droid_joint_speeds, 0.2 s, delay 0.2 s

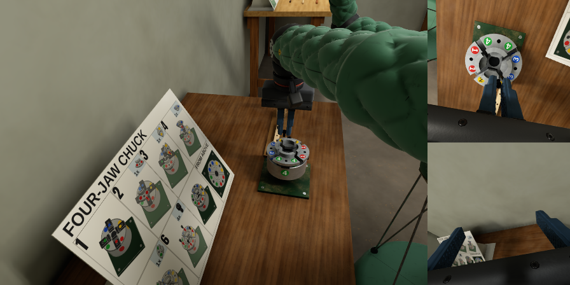R joints 56 76 3 131 -102 82 58, 551 -456 1308, 94 16 -29, 4 -93 -37, 110. L joints 123 24 -106 117 116 -75 -19, 579 -62 976, 0 -1 -100, 97 -26 0, 9. Torso joints 479. Camera 711 543 1416, 6 -79 -61, -100 -2 -8

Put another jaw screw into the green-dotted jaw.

[-0.02, 0.00, 0.01, -0.01, 0.00, 0.00, -0.01, 0.00, -0.03, 0.15, -0.07, 0.09, -0.09, 0.02, -0.05, 1.00, -0.001]
